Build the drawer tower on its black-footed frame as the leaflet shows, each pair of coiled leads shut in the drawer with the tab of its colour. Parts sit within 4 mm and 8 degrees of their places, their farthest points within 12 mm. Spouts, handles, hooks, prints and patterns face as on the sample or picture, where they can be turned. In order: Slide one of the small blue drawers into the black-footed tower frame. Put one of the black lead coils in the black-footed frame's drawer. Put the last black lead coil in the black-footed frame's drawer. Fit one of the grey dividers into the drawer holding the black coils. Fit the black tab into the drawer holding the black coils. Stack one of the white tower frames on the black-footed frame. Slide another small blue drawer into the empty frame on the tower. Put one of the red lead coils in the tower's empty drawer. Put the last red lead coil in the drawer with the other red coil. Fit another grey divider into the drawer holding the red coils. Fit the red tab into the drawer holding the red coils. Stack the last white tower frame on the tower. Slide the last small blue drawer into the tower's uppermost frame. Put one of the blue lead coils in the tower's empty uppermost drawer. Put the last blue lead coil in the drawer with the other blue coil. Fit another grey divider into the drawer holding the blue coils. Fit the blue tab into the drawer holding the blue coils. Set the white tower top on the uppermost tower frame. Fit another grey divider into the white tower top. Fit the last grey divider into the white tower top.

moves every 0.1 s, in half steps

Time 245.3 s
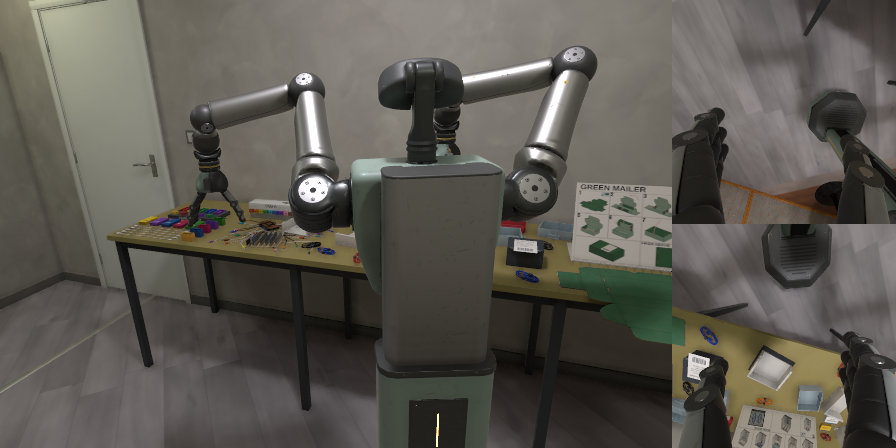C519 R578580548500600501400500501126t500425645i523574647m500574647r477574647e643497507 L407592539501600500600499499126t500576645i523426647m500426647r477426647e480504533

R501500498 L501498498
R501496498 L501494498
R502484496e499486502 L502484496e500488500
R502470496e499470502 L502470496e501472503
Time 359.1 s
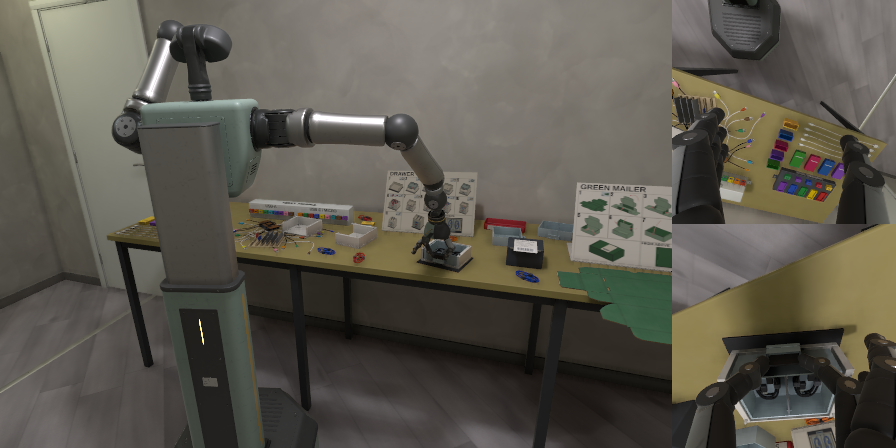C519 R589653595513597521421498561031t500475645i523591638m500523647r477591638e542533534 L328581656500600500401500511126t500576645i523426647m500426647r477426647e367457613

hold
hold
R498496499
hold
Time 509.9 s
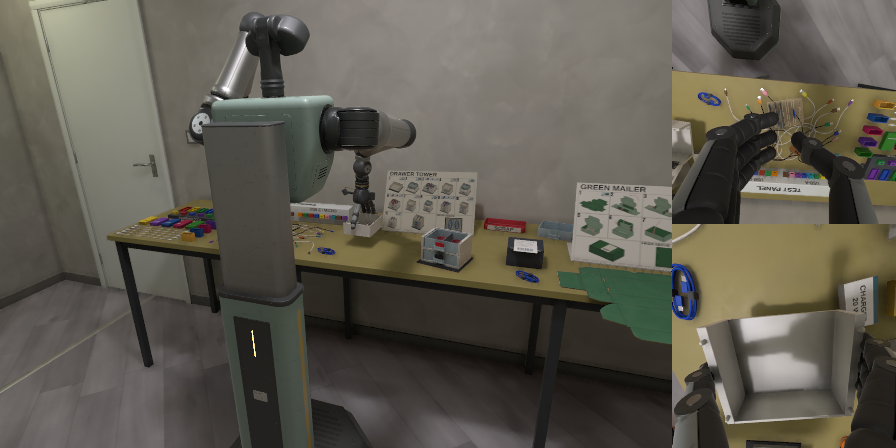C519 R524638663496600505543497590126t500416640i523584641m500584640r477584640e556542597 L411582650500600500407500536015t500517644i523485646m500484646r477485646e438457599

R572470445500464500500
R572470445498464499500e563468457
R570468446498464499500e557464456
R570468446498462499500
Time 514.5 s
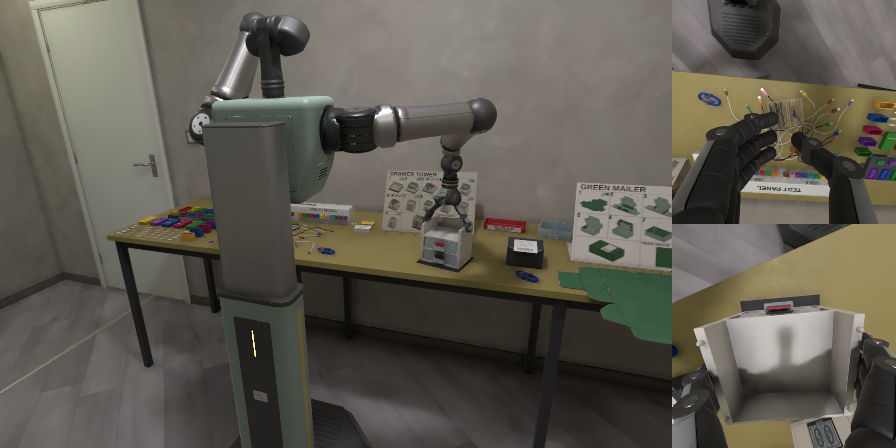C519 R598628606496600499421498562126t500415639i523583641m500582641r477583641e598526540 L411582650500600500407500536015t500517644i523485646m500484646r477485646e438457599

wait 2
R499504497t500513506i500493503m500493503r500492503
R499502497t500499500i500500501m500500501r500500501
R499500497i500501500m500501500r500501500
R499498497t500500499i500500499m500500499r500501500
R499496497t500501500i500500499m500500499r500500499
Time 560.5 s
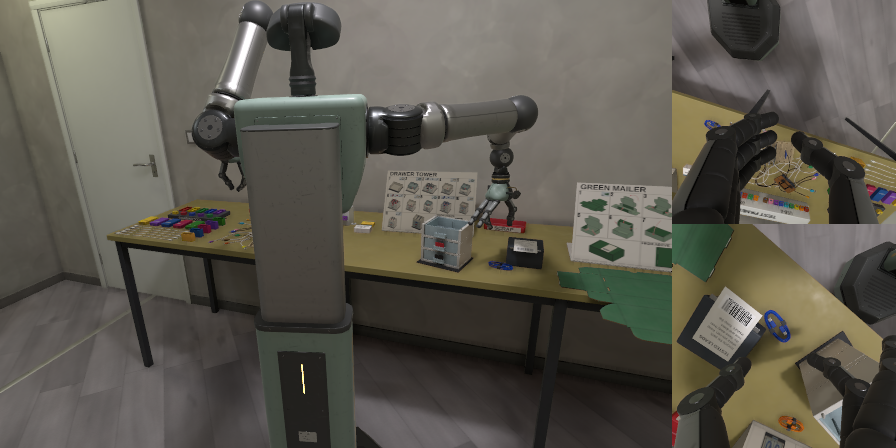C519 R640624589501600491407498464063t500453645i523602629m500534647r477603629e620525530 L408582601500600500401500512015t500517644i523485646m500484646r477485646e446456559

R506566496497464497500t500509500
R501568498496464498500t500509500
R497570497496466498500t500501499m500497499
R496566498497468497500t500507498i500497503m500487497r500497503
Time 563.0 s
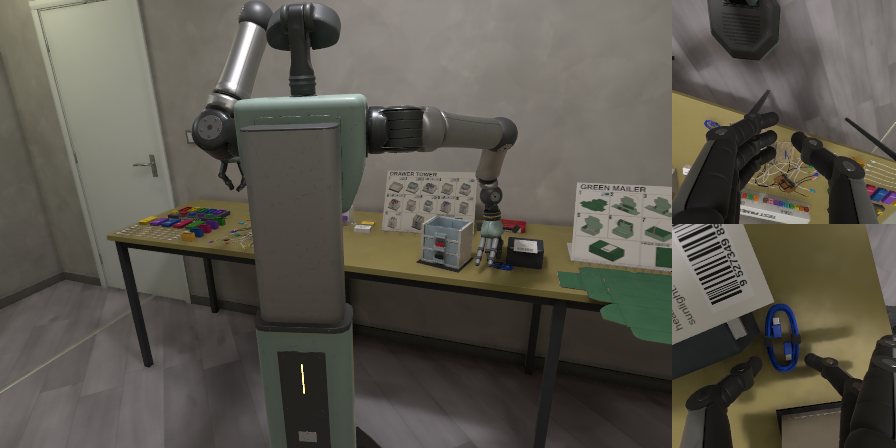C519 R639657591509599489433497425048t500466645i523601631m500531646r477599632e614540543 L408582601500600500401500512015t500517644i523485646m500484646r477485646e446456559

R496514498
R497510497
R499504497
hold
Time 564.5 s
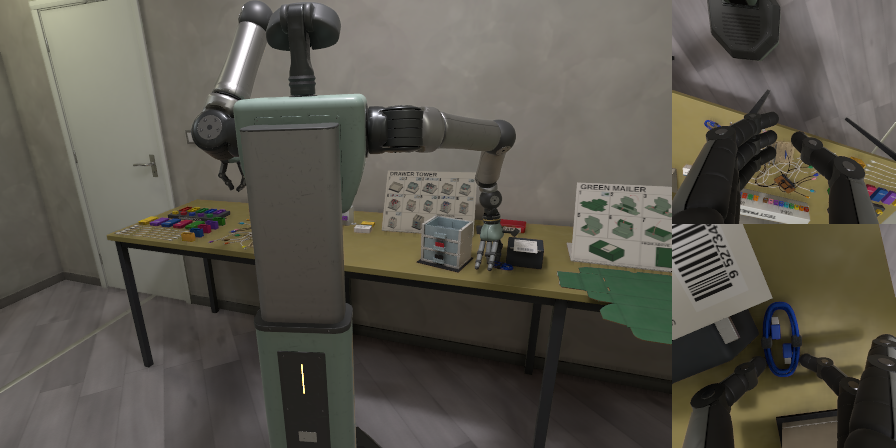C519 R639660591509599490433498425038t500470645i523598633m500526646r477598634e614541543 L408582601500600500401500512015t500517644i523485646m500484646r477485646e446456559

Rr500500499
Ri500499500r500502498
Rr500503498
Ri500499500
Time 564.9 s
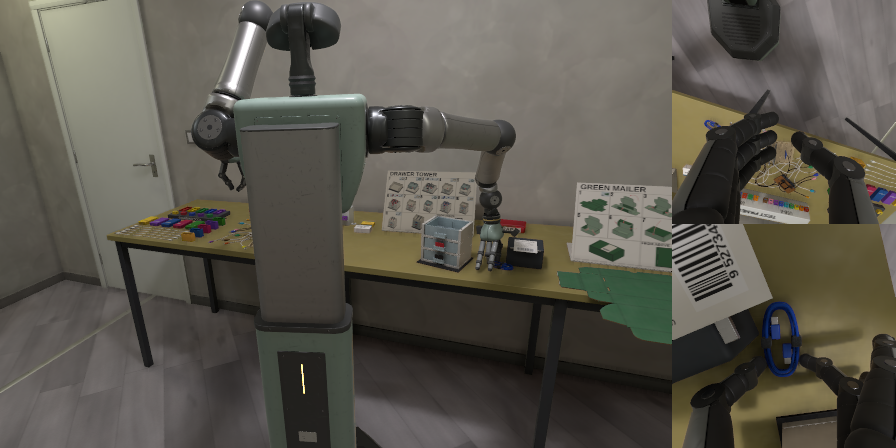C519 R639660591509599489433498425037t500470645i523596634m500525646r477594637e614541543 L408582601500600500401500512015t500517644i523485646m500484646r477485646e446456559

Ri500497503
hold
hold
R496496494i500501499
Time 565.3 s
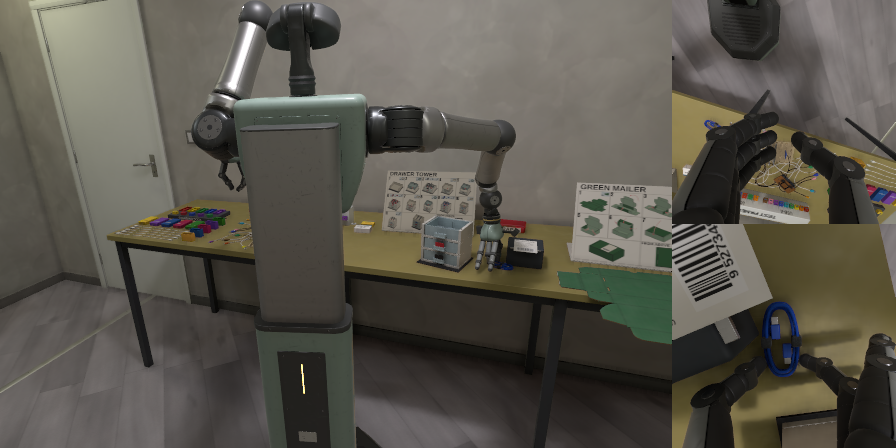C519 R639660591509599489433498425037t500470645i523594636m500525646r477596635e614541543 L408582601500600500401500512015t500517644i523485646m500484646r477485646e446456559

R491490490
R489480485
R486472481
R483468478
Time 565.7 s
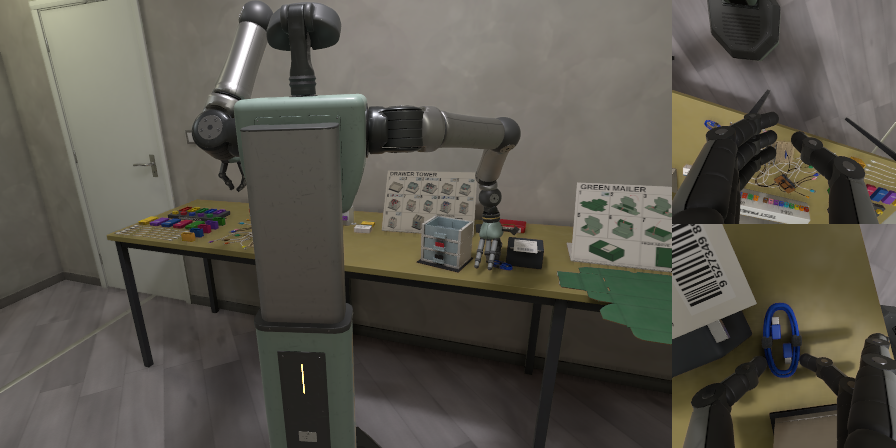C519 R637657589509599489433498425037t500471645i523593637m500526647r477596635e616539540 L408582601500600500401500512015t500517644i523485646m500484646r477485646e446456559

R483466478
R484464481
R486464481
R487464484
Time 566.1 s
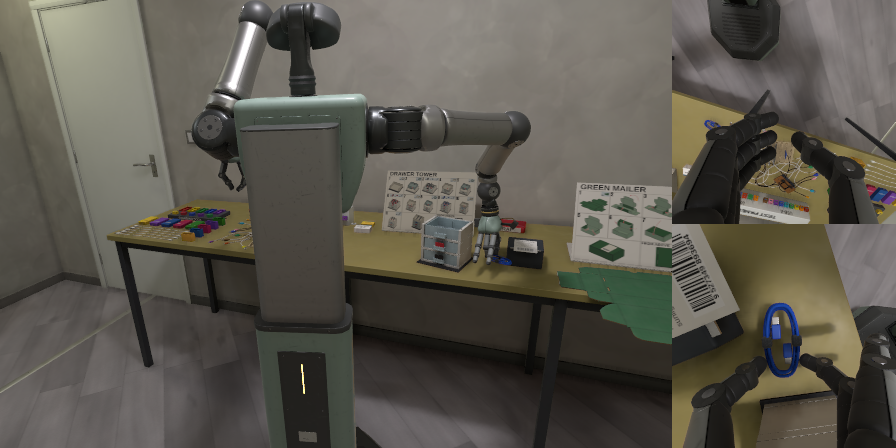C519 R634649585509599489434498425037t500471645i523593637m500526647r477596635e619535533 L408582601500600500401500512015t500517644i523485646m500484646r477485646e446456559

R487464484
R486462486
R488462487
R488466487
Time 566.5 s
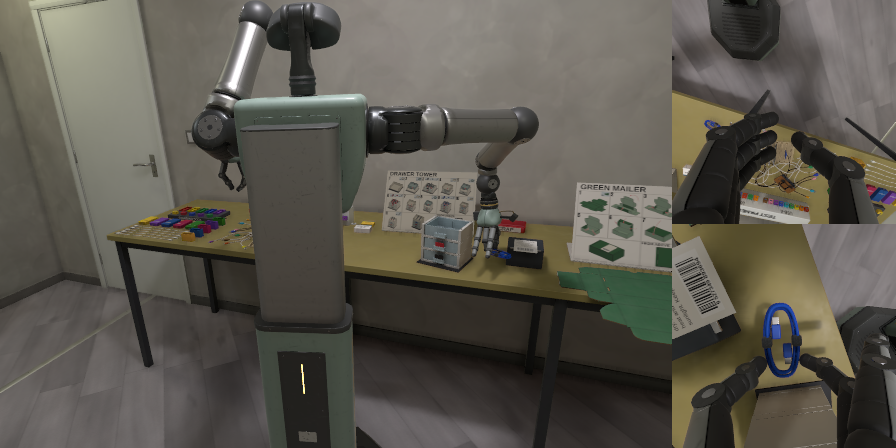C519 R632642582509599489434498425037t500471645i523593637m500526647r477596635e621532527 L408582601500600500401500512015t500517644i523485646m500484646r477485646e446456559

R491472490
R494482493
R497490497
R497496497
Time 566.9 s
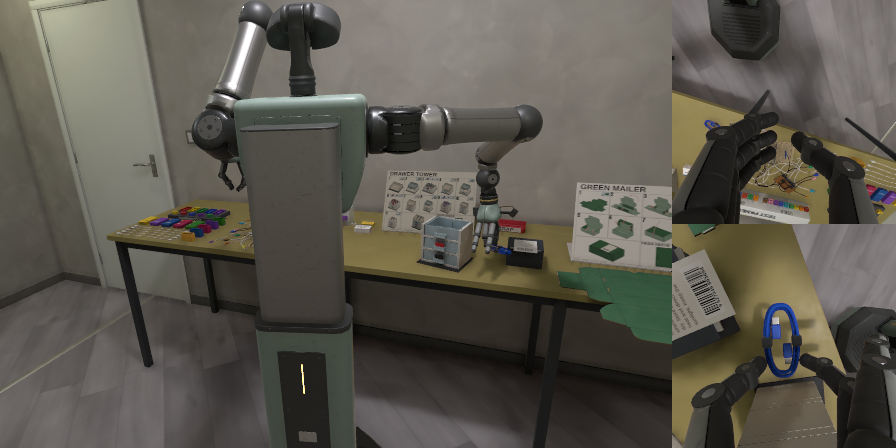C519 R631638580509599489433498425037t500471645i523593637m500526647r477596635e622531525 L408582601500600500401500512015t500517644i523485646m500484646r477485646e446456559

hold
hold
hold
R484490491503504503500
R466480484506508507500
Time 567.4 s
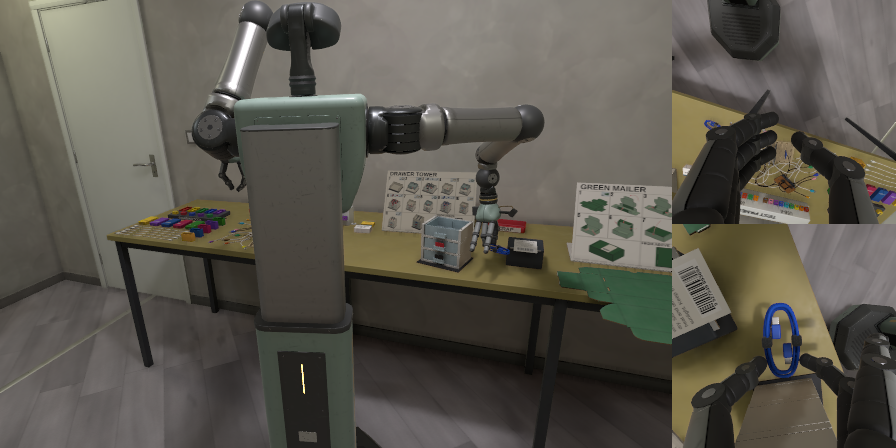C519 R629637579507599490432498427037t500471645i523593637m500526647r477596635e623530523 L408582601500600500401500512015t500517644i523485646m500484646r477485646e446456559

R445470475513512510500
R429462469518516514500
R419456467519520517500
R410456472518520518500
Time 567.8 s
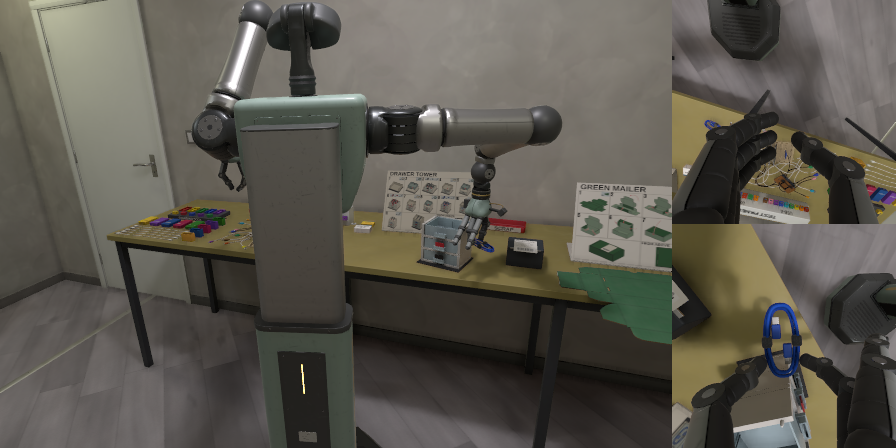C519 R613629573496600503423499436037t500471645i523593637m500526647r477596635e625530506 L408582601500600500401500512015t500517644i523485646m500484646r477485646e446456559

R408464488517520516500
R408472508517518516500
R415482521523520514500
R424488527526522511500
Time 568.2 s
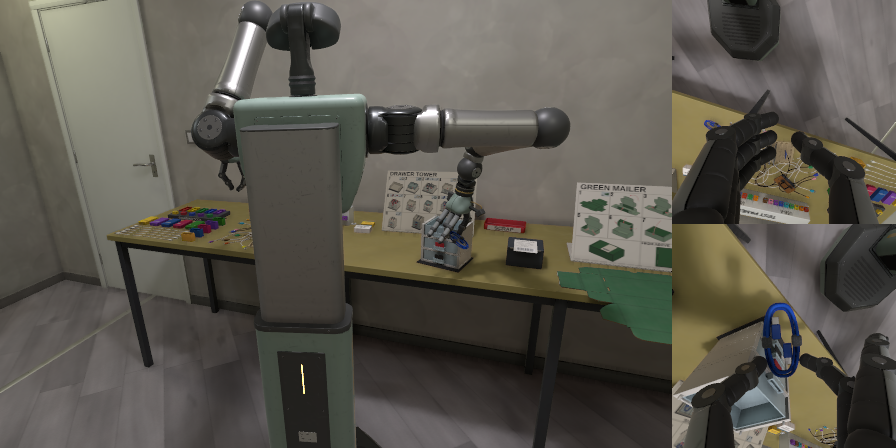C519 R594624576488597519415500448037t500471645i523593637m500526647r477597635e625531496 L408582601500600500401500512015t500517644i523485646m500484646r477485646e446456559

R427492535526522511500
R423494544528520511500
R420498553527520509500
R417500559527520509500
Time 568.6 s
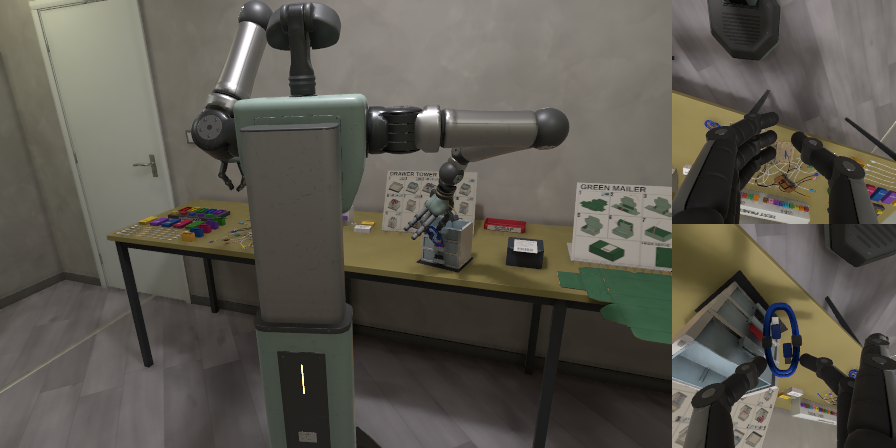C519 R578623587486591540408503462037t500471645i523593637m500526647r477597635e625531498 L408582601500600500401500512015t500517644i523485646m500484646r477485646e446456559

R418500562527520509500
R418500562527520509500e497500575
R419500560525520508500e493498590
R420498562527520507500
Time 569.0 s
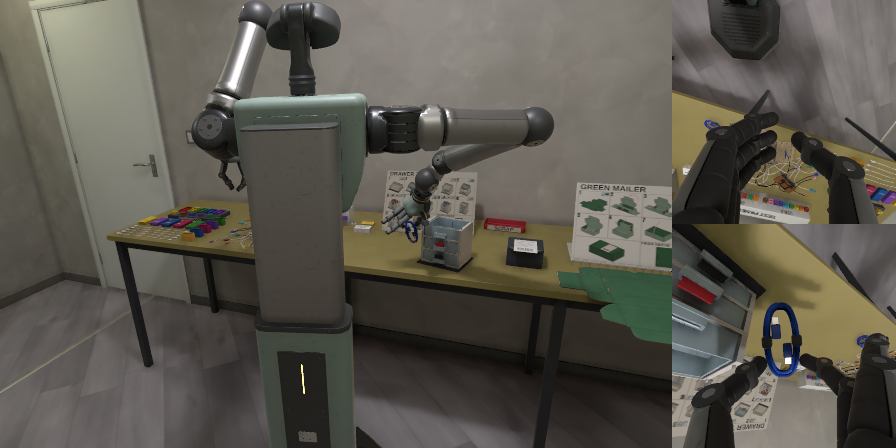C519 R561623602488581558403502477037t500471645i523593637m500526647r477597635e624532514 L408582601500600500401500512015t500517644i523485646m500484646r477485646e446456559

R426504560527520507500
R432508561527520507500
R443514565527520507500
R454520570526520504500
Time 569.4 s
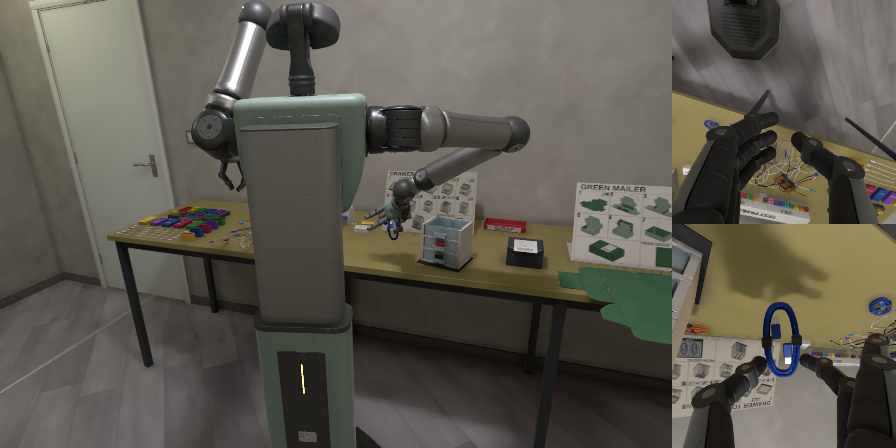C519 R547625616495567574400500493037t500471645i523593637m500526647r477597635e619538533 L408582601500600500401500512015t500517644i523485646m500484646r477485646e446456559

R468532578528520501500
R483542584528520496500e443572576
R497550585528520496500
R504550584528518496500
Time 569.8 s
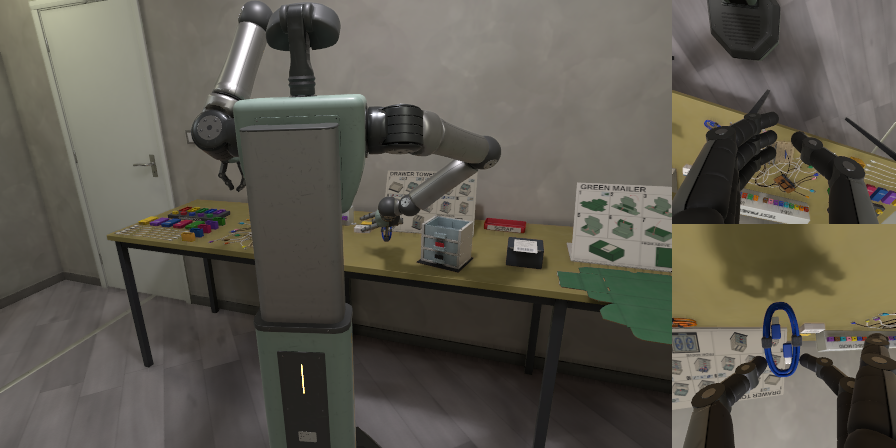C519 R545635635507552585400500508037t500471645i523593637m500526647r477597635e607553550 L408582601500600500401500512015t500517644i523485646m500484646r477485646e446456559

R507542568521516496500
R505532552517512496500
R504522538514508497500
R502516527510506497500
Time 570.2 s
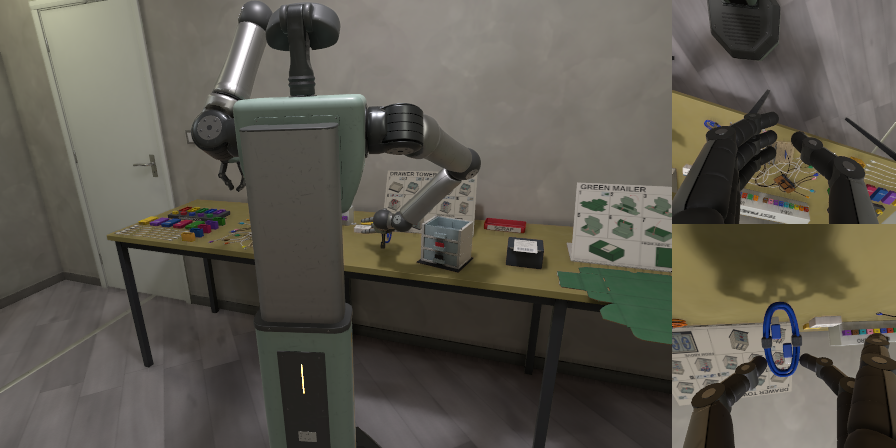C519 R546641646515541590401500517037t500471645i523593637m500526647r477597635e596563558 L408582601500600500401500512015t500517644i523485646m500484646r477485646e446456559

R502512522508506497500
R501510518507506499500
R500506511
hold
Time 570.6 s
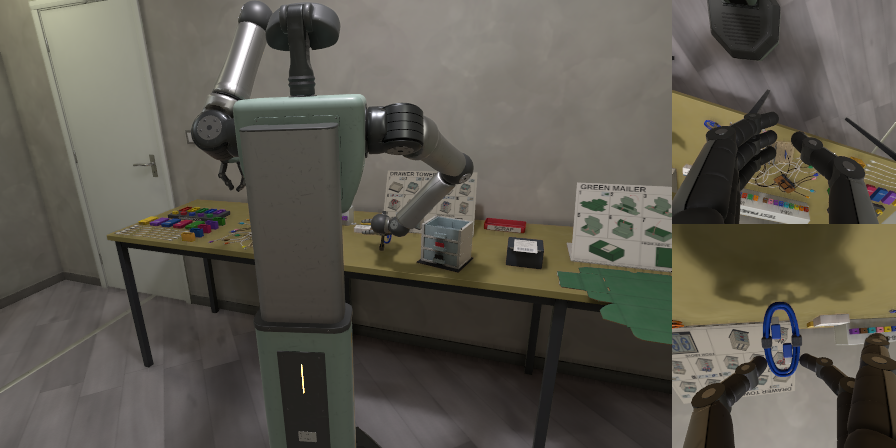C519 R547643649519538591402500520037t500471645i523593637m500526647r477597635e591566560 L408582601500600500401500512015t500517644i523485646m500484646r477485646e446456559

hold
hold
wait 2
R500504500
R499510502e491504505
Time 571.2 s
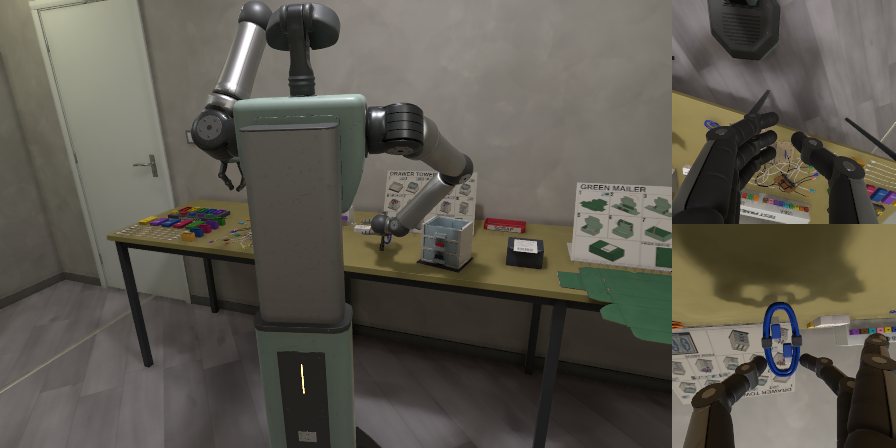C519 R547644649518538591402500520037t500471645i523593637m500526647r477597635e591566560 L408582601500600500401500512015t500517644i523485646m500484646r477485646e446456559

R497512501
R500510500
R500510496503500499500
R499508493e494516493
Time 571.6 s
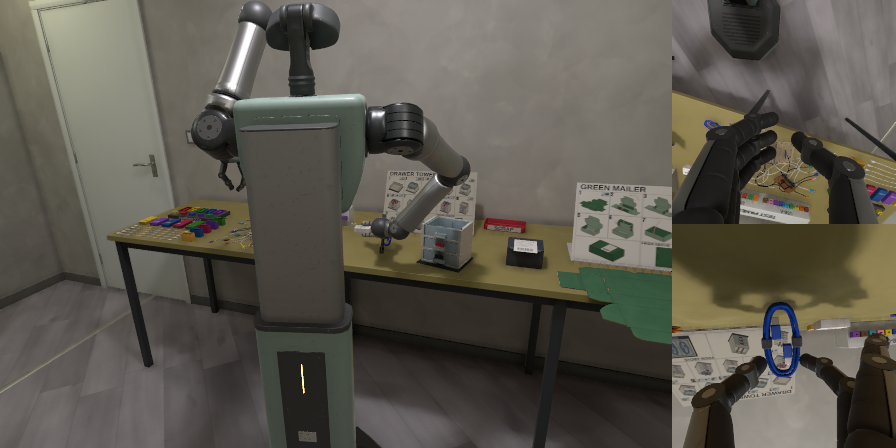C519 R547646650518537591402500520037t500471645i523593637m500526647r477597635e589568561 L408582601500600500401500512015t500517644i523485646m500484646r477485646e446456559

R496506488e498518488
R497506481e501516487
R496508479
R497510477497500501500
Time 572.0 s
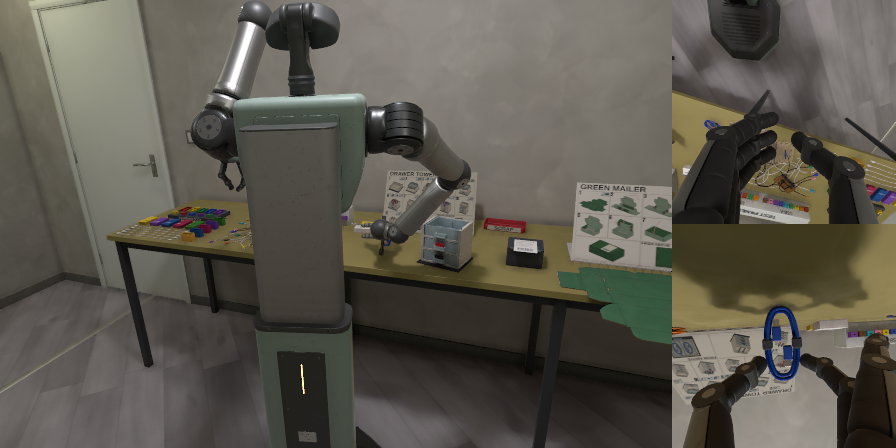C519 R546647647518537591402500520037t500471645i523593637m500526647r477597635e589570559 L408582601500600500401500512015t500517644i523485646m500484646r477485646e446456559

R497510477494500500500
R497508477491500501500
R497510477490500503500
R498510480490500503500
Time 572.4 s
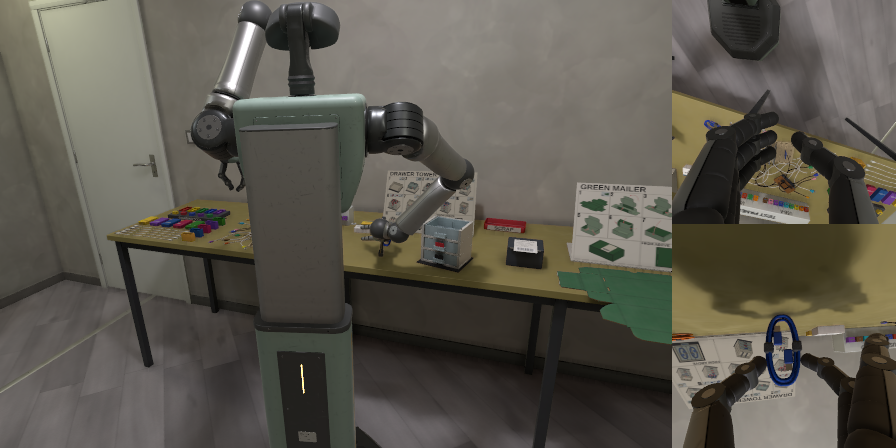C519 R545648642518542589402500520039t500471645i523593637m500527647r477597635e591570558 L408582601500600500401500512015t500517644i523485646m500484646r477485646e446456559

R497508486
R500500496498500499500
hold
hold
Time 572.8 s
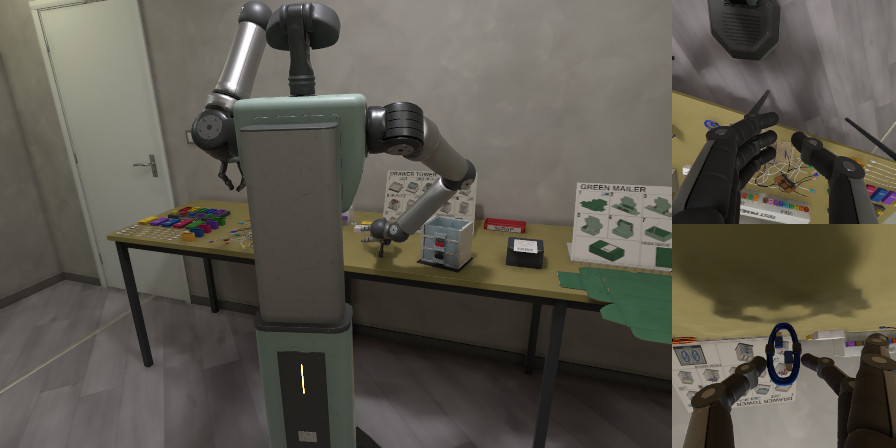C519 R545649642518544588402500520039t500471645i523593637m500527647r477597635e592570557 L408582601500600500401500512015t500517644i523485646m500484646r477485646e446456559

hold
hold
hold
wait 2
R499500497
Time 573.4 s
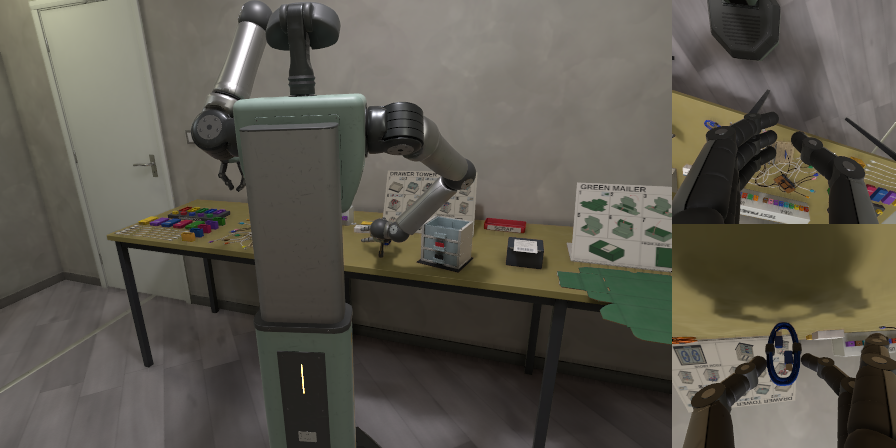C519 R545649642518544588402500520039t500471645i523593637m500527647r477597635e592570557 L408582601500600500401500512015t500517644i523485646m500484646r477485646e446456559

hold
hold
hold
R498500499493500501500
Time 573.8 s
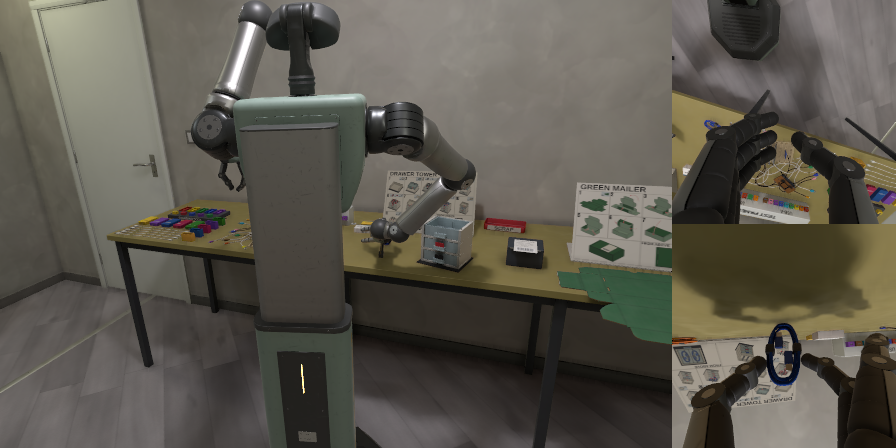C519 R545649641518544588402500520039t500471645i523593637m500527647r477597635e592570557 L408582601500600500401500512015t500517644i523485646m500484646r477485646e446456559

R499504497486500503500
R499506491481500503500
R497508486476500505500
R493508484471498508500
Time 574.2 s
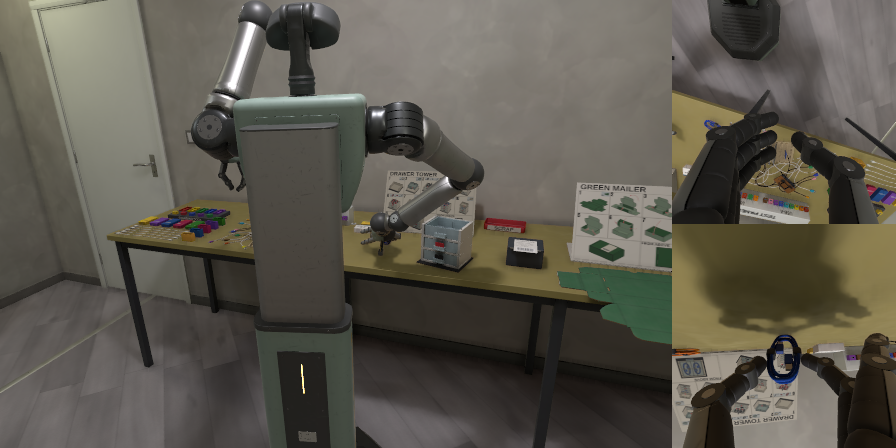C519 R545651640516558580402500520039t500471645i523593637m500527647r477597635e597569552 L408582601500600500401500512015t500517644i523485646m500484646r477485646e446456559

R495508485469498507500
R499512487467500506500
R498514488465500505500e492520492
R499514491464500504500e482520508
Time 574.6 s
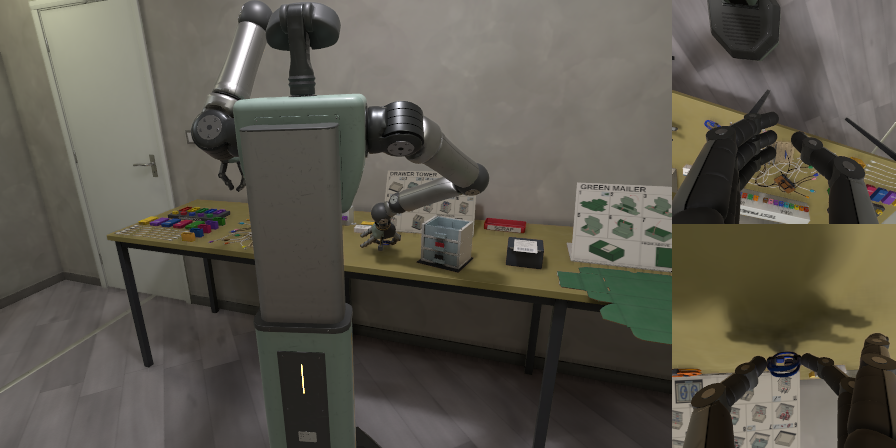C519 R544655637513576564402500520039t500471645i523593637m500527647r477597635e599572547 L408582601500600500401500512015t500517644i523485646m500484646r477485646e446456559

R499512493465500507500
R498514495465500507500
R498512495465500505500
R500510496471500503500
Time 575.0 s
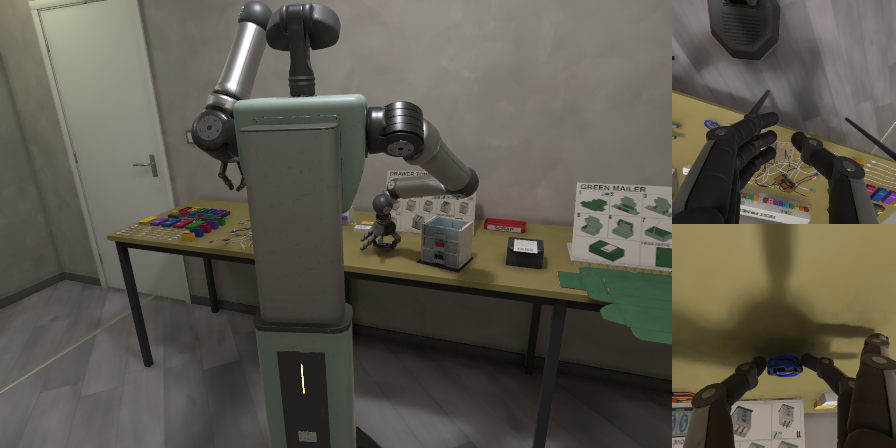C519 R544658636509590543402500520038t500471645i523593637m500527647r477597635e593575552 L408582601500600500401500512015t500517644i523485646m500484646r477485646e446456559

R499508497475498503500
R499506497479498504500
R499502497486500503500t500503500i500504497m500494499
R499498497491500501500
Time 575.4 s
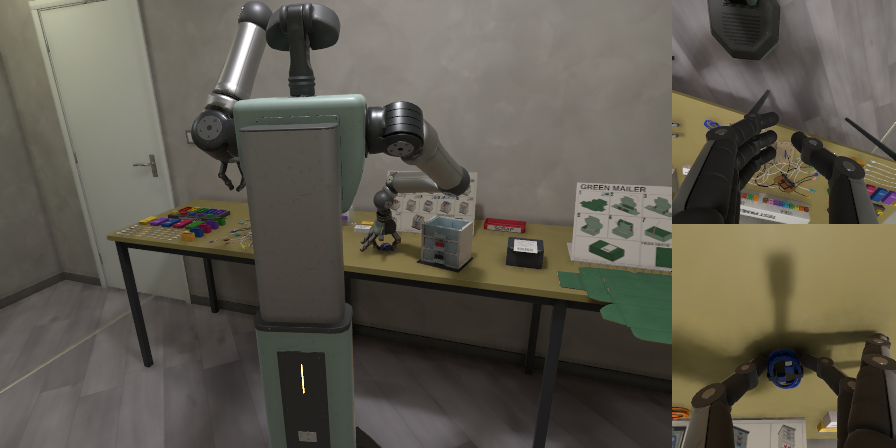C519 R544659636506595531402500520038t500471645i523594636m500526647r477597635e588575557 L408582601500600500401500512015t500517644i523485646m500484646r477485646e446456559

hold
hold
hold
R501500503488500502500
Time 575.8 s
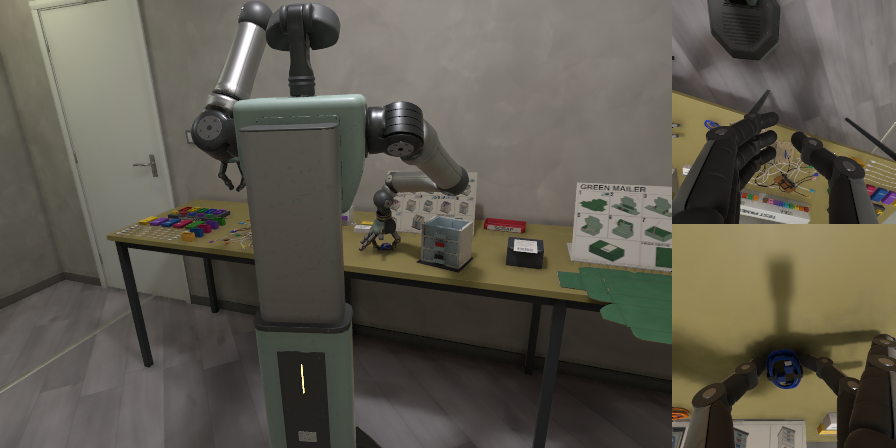C519 R544659635506596529402500519038t500470645i523597634m500526647r477597635e587575558 L408582601500600500401500512015t500517644i523485646m500484646r477485646e446456559

R501502503474500505500
R500502504470500505500
R499502502472500506500
R498502499483500504500
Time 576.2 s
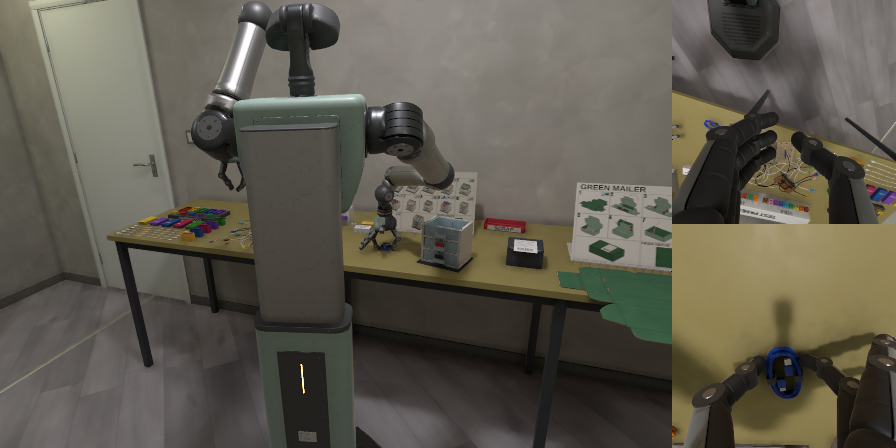C519 R544659636502600509402500519038t500470645i523597634m500526647r477597635e579572566 L407582601500600500401500512015t500517644i523485646m500484646r477485646e446456559

hold
hold
Rt500503499m500497499
Rt500501500m500499500
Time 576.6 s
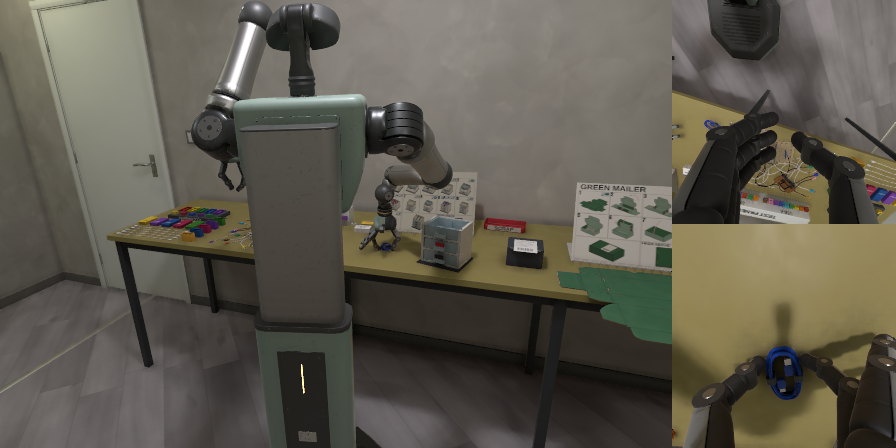C519 R544660636502600508402500519038t500470645i523597634m500526647r477597635e577572567 L408582601500600500401500512015t500517644i523485646m500484646r477485646e446456559

Rt500499500m500501500r500501500
hold
Rt500498500m500501500
Rt500498500m500501500r500500501
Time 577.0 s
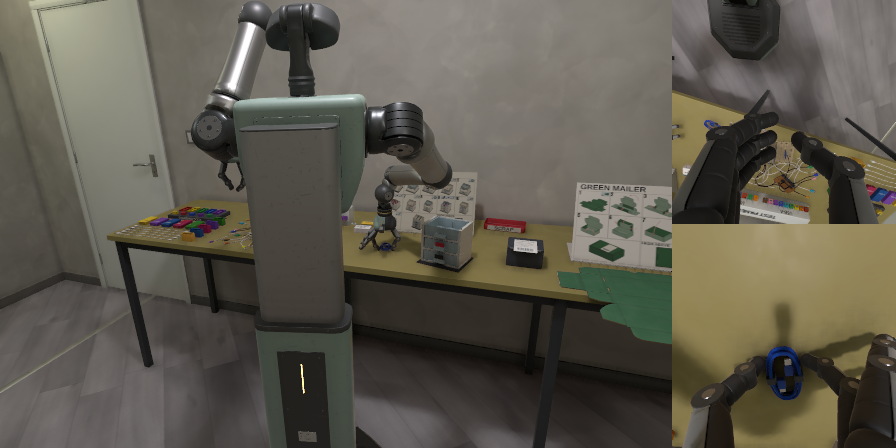C519 R544660636502600508402500519040t500469645i523597634m500527647r477597634e577572567 L407582601500600500401500512015t500517644i523485646m500484646r477485646e446456559

Rt500496500m500504500r500498502
Rt500492500i500502499m500509500r500502499
Rt500488500i500504497m500513500r500504497
Rt500488500i500504496m500513500r500505496
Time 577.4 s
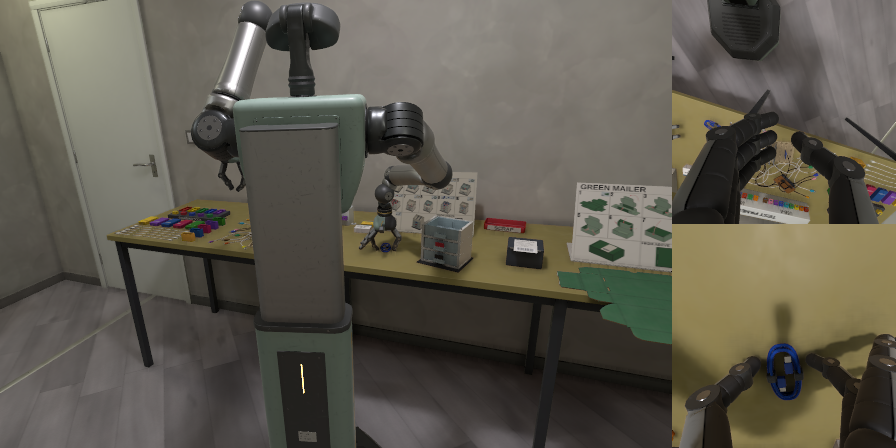C519 R544660636502600508402500519055t500462645i523599633m500535646r477598633e577572567 L408582601500600500401500512015t500517644i523485646m500484646r477485646e446456559

Rt500490499i500504496m500511500r500504496
Rm500508500r500503497
Rt500501500r500503497
Rt500505500i500501499m500503500
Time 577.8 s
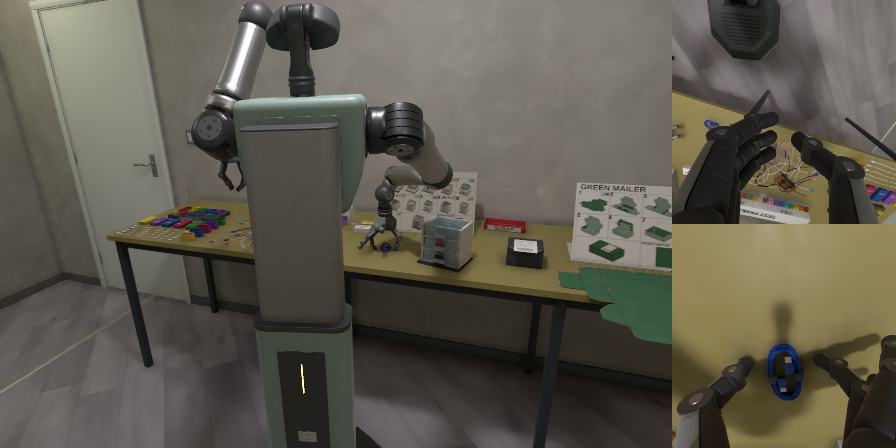C519 R544660636501600509402500519068t500456645i523602630m500542646r477599632e577572567 L408582601500600500401500512015t500517644i523485646m500484646r477485646e446456559

R499498497
R501488498498500499500t500504500m500500501
R500476500496500500500t500506500i500499501m500489500r500502498e492476518
R500462504493500501500t500515498i500496503m500474496r500499501e490460529
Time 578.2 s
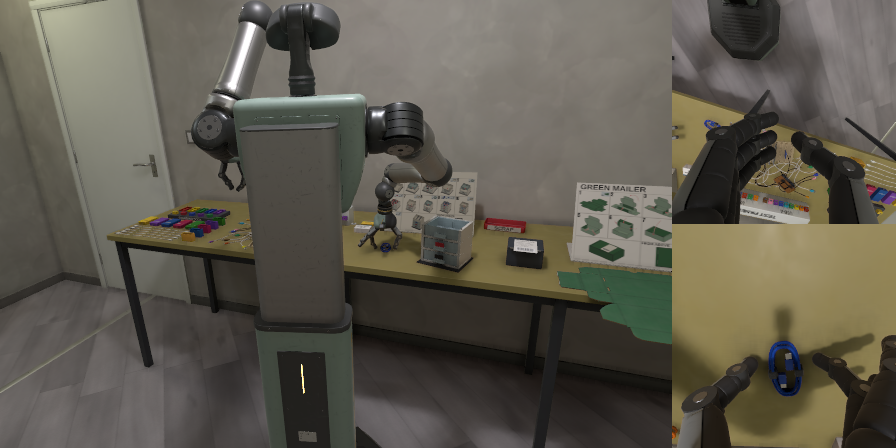C519 R544657636501600506402500519058t500462645i523602630m500537646r477599632e577570568 L408582601500600500401500512015t500517644i523485646m500484646r477485646e446456559

R500452506490502503500t500522495i500494505m500465491r500496504e486456533
R500458504490500503500t500499500i500502499m500502500r500504497e483464532
R500468504493500501500t500491502m500516504e485472522
R499482502t500487503m500521505e489482515
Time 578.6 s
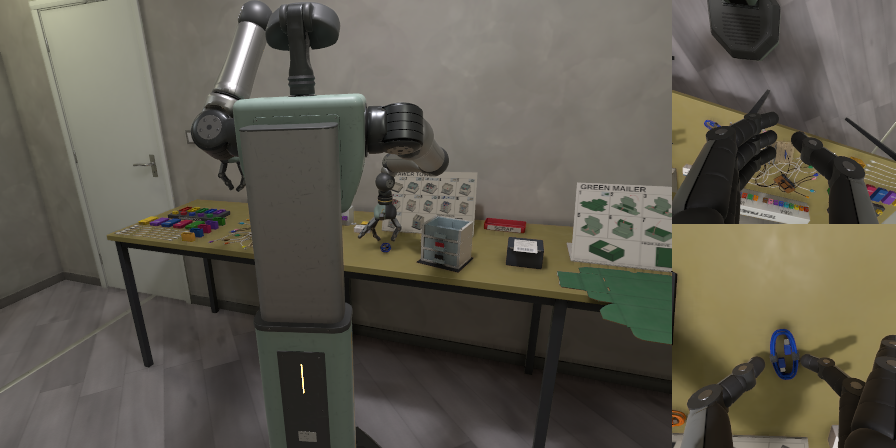C519 R544649638500600500402500520046t500466644i523603629m500531646r477601630e576562574 L407582601500600500401500512015t500517644i523485646m500484646r477485646e446456559

R501492498t500492501e494492508
Re494500504
hold
hold
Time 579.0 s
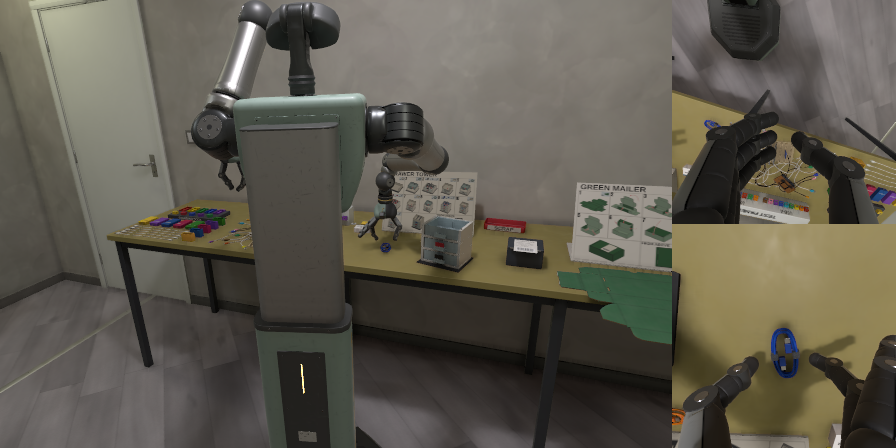C519 R544649638500600500402500520058t500461645i523602630m500537647r477602629e576561574 L408582601500600500401500512015t500517644i523485646m500484646r477485646e446456559

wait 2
Rt500496500m500504500
Rt500480501m500521501
Rt500458494m500539496
Rt500447484m500552486r500500499
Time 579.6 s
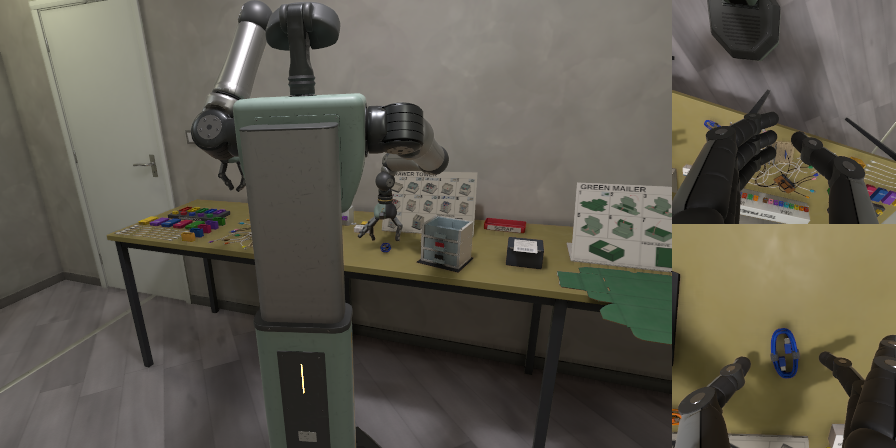C519 R544649638500600500402500520094t500444646i523602630m500556648r477602629e576561574 L408582601500600500401500512015t500517644i523485646m500484646r477485646e446456559

Rt500454480i500500499m500545482
Ri500500499m500528485
Ri500501498m500513490
Rt500492494m500505496
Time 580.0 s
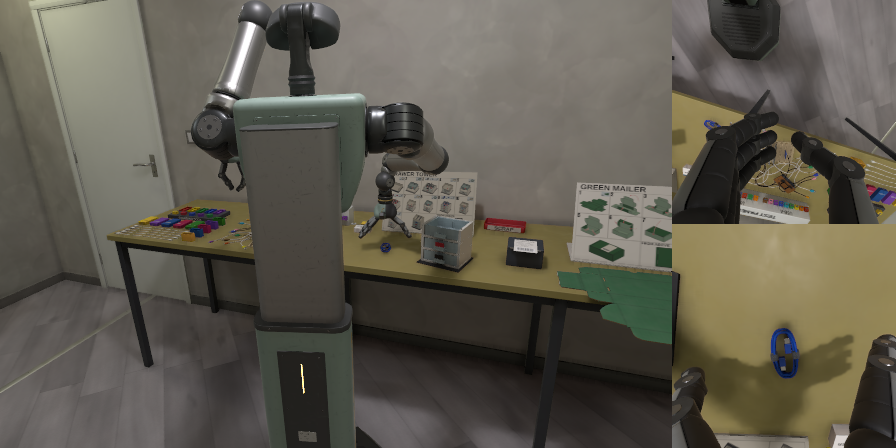C519 R544649638500600500402500520126t500404631i523599633m500600630r477602629e576561574 L408582601500600500401500512015t500517644i523485646m500484646r477485646e446456559

Ri500504496
Rt500496496
R498498499500498500500t500503503i500500499m500494504r500496503
R500500500500496500500t500507506i500496501m500490506r500492505
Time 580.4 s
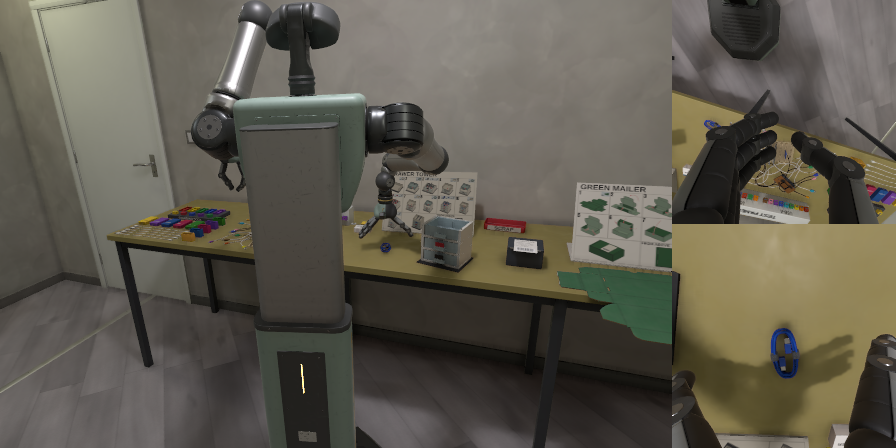C519 R544649638500600500402500519126t500399626i523598633m500601630r477601629e575561574 L408582601500600500401500512015t500517644i523485646m500484646r477485646e446456559

R499502502500494500500t500511509i500493502m500487508r500489507e492490508
R500502500500494500500t500512510i500493503m500488508r500488508e494486510
R500498500t500513510i500495502m500489508r500489508
R500498500500498500500t500512508i500494503m500489507r500490506
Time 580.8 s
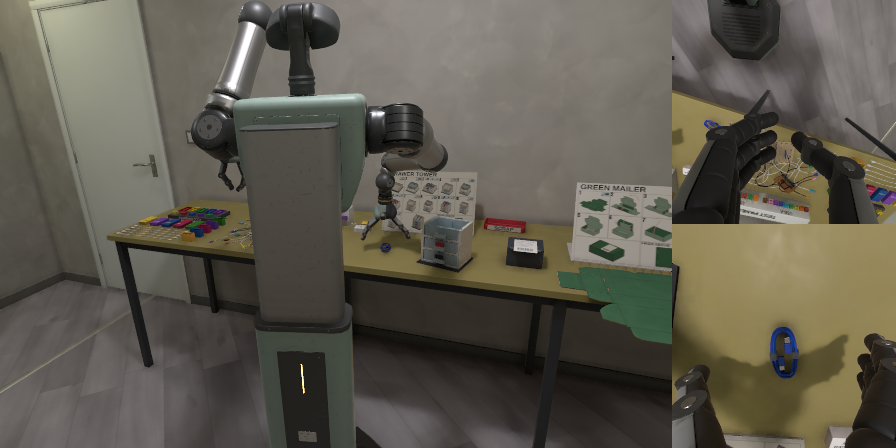C519 R544649638500600500401500516126t500410636i523590637m500586639r477588638e575559575 L408582601500600500401500512015t500517644i523485646m500484646r477485646e446456559

Rt500512508i500491505m500489507r500490506
R499498497t500512506i500490507m500488505r500490506
Rt500512504i500489507m500488503r500489505
Rt500512502i500489505m500489501r500488503
